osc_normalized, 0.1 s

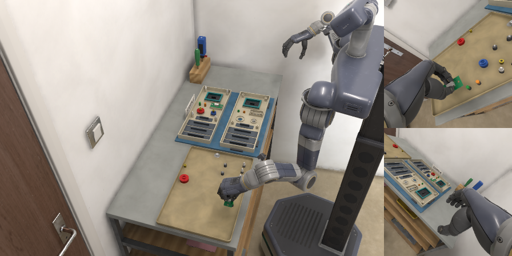R 353 -385 231, 11 22 -97, 84 50 21, 66, tips 14 6 125, 21 87 126, 4 87 125, -12 88 122, -28 89 109. L 284 486 91, 6 2 -100, -97 -23 -6, 7, tips 15 -37 125, 23 -59 125, 6 -59 125, -10 -41 57, -22 -41 51. Base. Camera -84 1281 1228, 41 -63 -66, -86 -51 -5

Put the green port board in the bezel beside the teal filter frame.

[0.000, 0.000, 0.000, 0.000, 0.000, 0.000, -0.38, 0.000, 0.000, 0.000, 0.000, 0.000, 0.000, 0.000, 0.000, 0.000, 0.000, 0.000, 0.000, 0.000, 0.000, 0.000, 0.053, -0.135, 0.008, -0.002, 0.005, -0.088, 1.00, 0.000, 0.000, 0.000, 0.000, 0.000, 0.000, 0.000, 0.000, 0.000, 0.000, 0.000, 0.000, -0.003, -0.008, 0.000, 0.000, 0.000, 0.000]
